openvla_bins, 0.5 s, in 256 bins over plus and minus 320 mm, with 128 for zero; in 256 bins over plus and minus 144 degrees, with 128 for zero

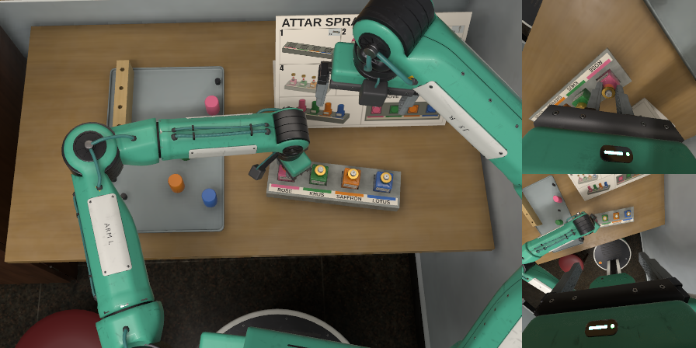R 148 -107 861, -1 31 95, 99 10 -3, 110. L 57 -17 1335, 0 32 95, -56 -79 27, 25. Base. Camera 1344, 0 -32 -95

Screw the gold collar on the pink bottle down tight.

128 128 128 128 128 128 255 128 128 128 128 128 128 81 128 128 128
